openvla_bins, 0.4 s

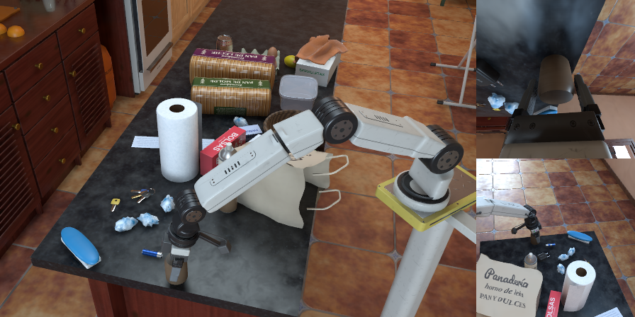R -145 246 1116, -24 77 59, 3 61 -79, 58. Camera 929, 3 -78 -62

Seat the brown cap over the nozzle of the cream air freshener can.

127 132 132 128 128 128 217
